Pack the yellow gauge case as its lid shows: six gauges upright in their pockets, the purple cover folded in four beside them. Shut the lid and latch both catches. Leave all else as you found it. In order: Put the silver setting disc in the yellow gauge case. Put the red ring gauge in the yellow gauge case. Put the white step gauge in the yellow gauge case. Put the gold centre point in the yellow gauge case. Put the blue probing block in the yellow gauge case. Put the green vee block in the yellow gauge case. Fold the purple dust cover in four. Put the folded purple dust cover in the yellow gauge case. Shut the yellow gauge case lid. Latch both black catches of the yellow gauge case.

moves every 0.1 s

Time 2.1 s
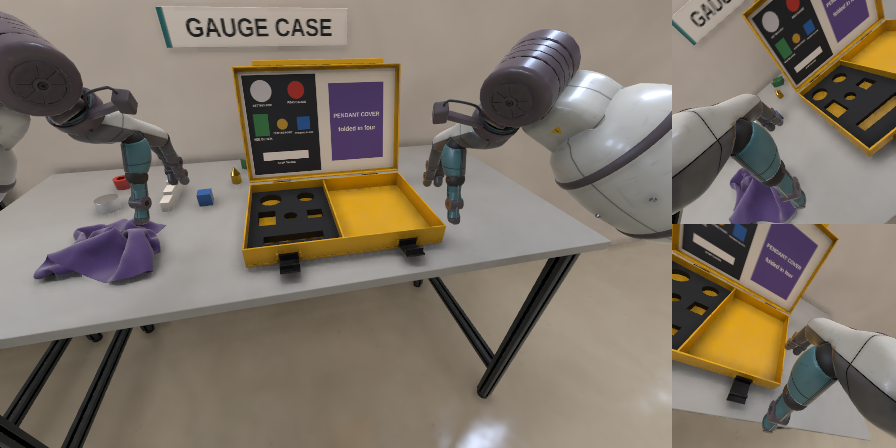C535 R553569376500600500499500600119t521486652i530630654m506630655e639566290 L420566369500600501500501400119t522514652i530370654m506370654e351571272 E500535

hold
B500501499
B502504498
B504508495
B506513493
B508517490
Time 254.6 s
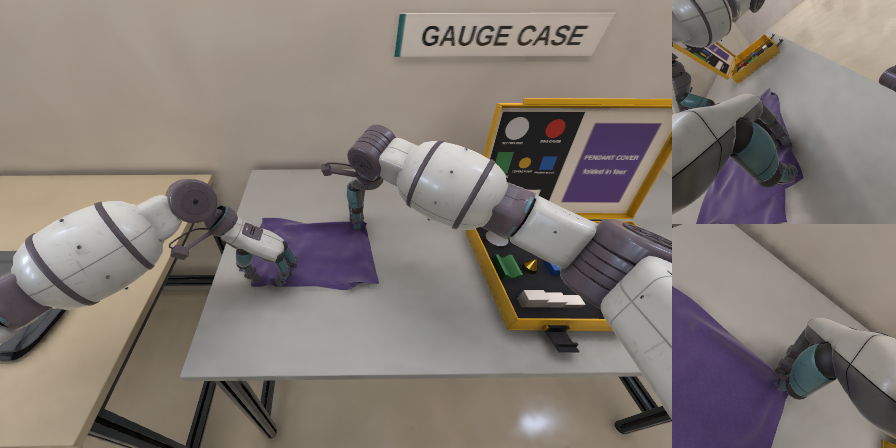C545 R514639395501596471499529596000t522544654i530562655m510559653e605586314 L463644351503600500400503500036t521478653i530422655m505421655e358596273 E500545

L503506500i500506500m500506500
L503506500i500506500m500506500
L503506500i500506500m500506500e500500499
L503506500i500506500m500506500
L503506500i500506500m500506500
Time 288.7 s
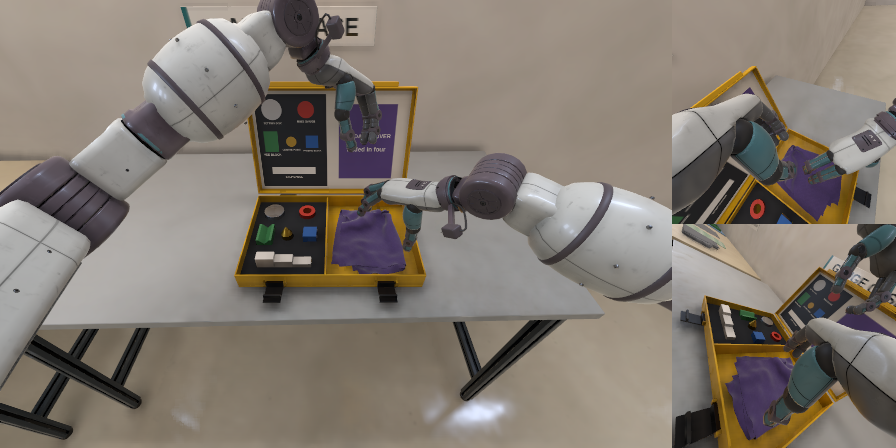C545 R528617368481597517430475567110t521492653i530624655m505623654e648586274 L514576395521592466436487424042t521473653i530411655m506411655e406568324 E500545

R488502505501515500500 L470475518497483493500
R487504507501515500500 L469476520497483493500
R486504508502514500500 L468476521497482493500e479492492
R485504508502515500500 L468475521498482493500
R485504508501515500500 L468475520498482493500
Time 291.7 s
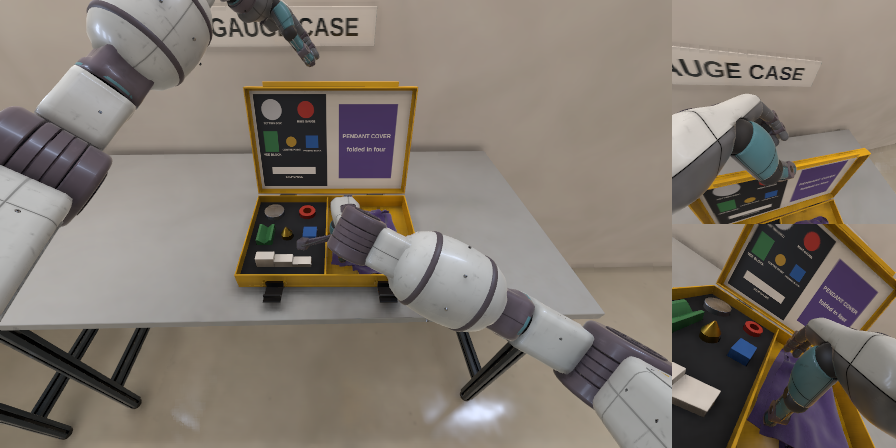C545 R504636380500596529500471596110t521493653i530624655m505623654e607619289 L486550445565576490500486401042t521473653i530411655m506411655e407553327 E500545

R508502498
R511502497
R511502496
R511501496
R511501497
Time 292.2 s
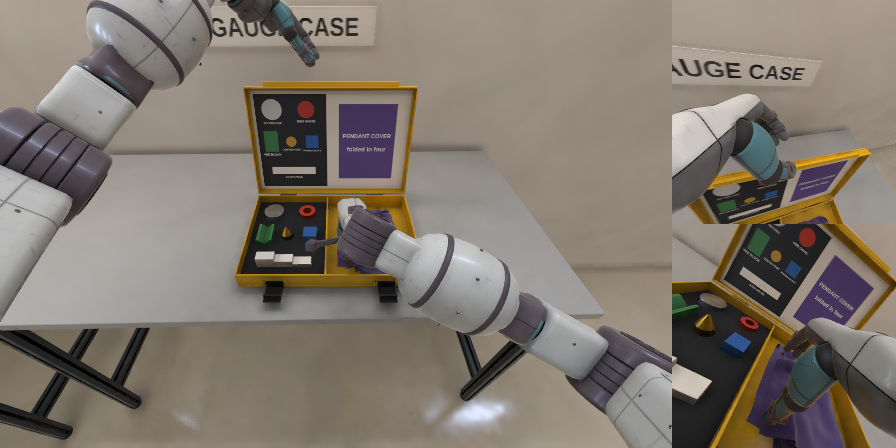C545 R508636379499596529500471596110t522493653i530624655m505623654e611618287 L486550445565576490500486401042t521473653i530411655m506411655e407553327 E500545

R512501497
R511500497t499500500
R507493498e508494500
R503486499
R501479500
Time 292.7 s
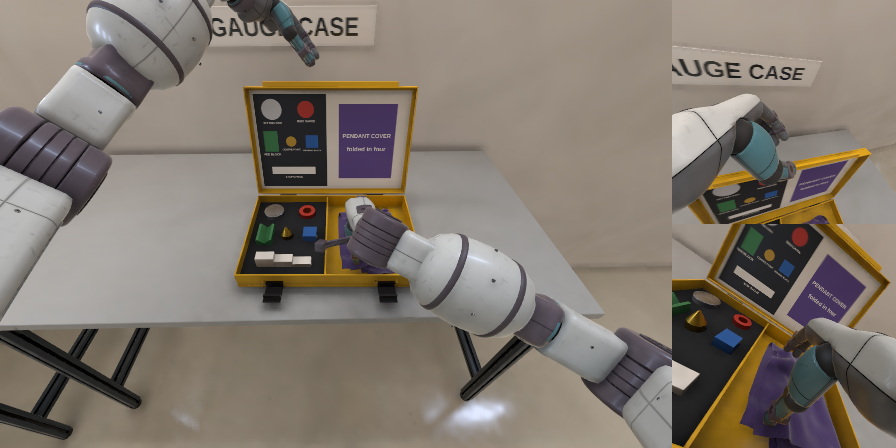C545 R512633378499596529500471596110t521493653i530624655m505623654e615616285 L486550445565576490500486401042t521473653i530411655m506411655e407553327 E500545

R500478500
R500478500
R500482501
R500489501
R500496500
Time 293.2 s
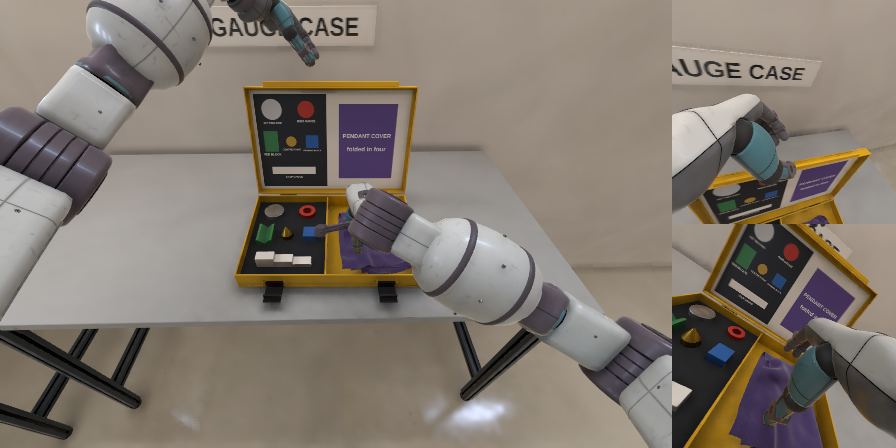C545 R513624378499596529500471596110t521493653i530624655m505623654e614614288 L486550445565576490500486401042t521473653i530411655m506411655e407553327 E500545

hold
hold
R494507500e496501502
R487514501e491504503
R483518501
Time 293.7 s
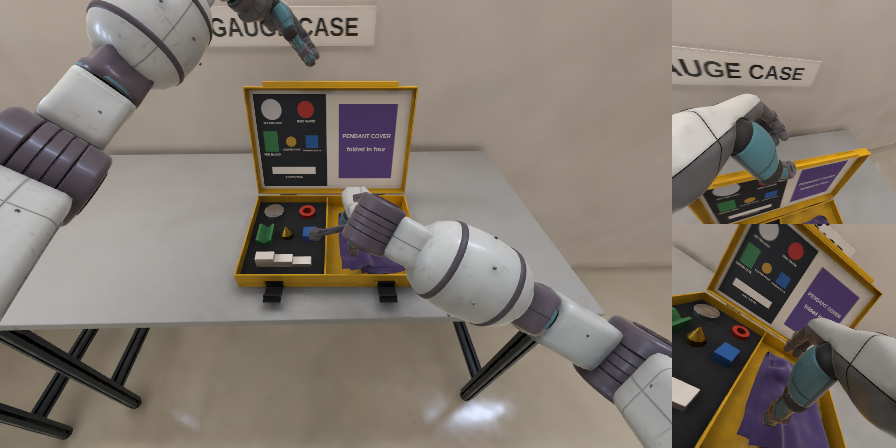C545 R509627378500596529500471596110t521493653i530624655m505623654e612614289 L486550445565576490500486401042t521473653i530411655m506411655e407553327 E500545

R485518501
R490517500
R495515500
R499513500
R500513500
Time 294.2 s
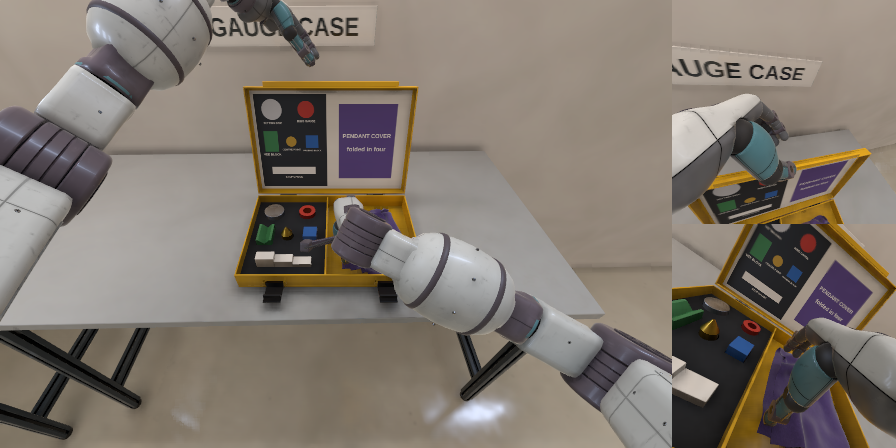C545 R506635378500596529500471596110t521493653i530624655m505623654e609618288 L486550445565576490500486401042t521473653i530411655m506411655e407553327 E500545

R500509500
R501504500
R504502499
R509502498
R511502498t500499500e511496495
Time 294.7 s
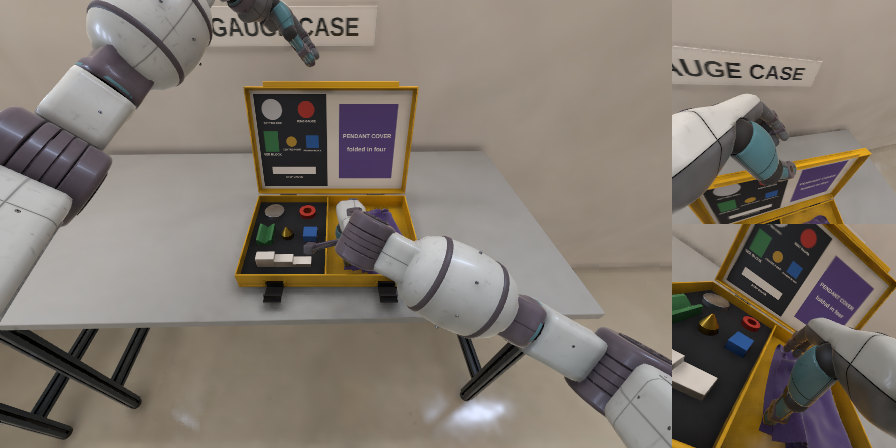C545 R508636377500596529500471596110t522493653i530623655m505623654e610619286 L486551445565576490500486401042t521473653i530411655m506411655e408553327 E500545

R512501499
R511501499
R511500498
R508493499
R504485500
